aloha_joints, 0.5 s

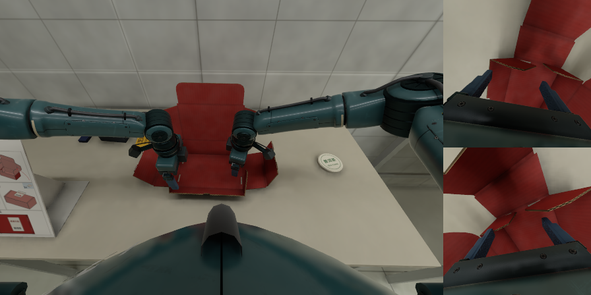R joints 89 20 -114 92 72 -63 8, 492 -61 78, 24 -1 -97, -92 30 -23, 100. L joints 89 38 -111 108 78 -67 -19, 433 142 96, 9 -2 -100, 99 -3 9, 100. Torso joints 444. Base. Head 0 48. Camera 105 0 570, 67 0 -74, 0 -100 0
[1.558, 0.660, -1.939, 1.877, 1.354, -1.172, -0.331, 0.91, 1.546, 0.341, -1.990, 1.612, 1.264, -1.100, 0.137, 0.91, 0.444, 0.000, 0.000, 0.000, 0.000, 0.838]

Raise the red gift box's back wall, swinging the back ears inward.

[1.554, 0.680, -1.918, 1.759, 1.404, -1.172, -0.480, 0.91, 1.525, 0.338, -1.988, 1.571, 1.301, -1.087, 0.084, 0.91, 0.443, 0.000, 0.000, 0.000, -0.001, 0.838]
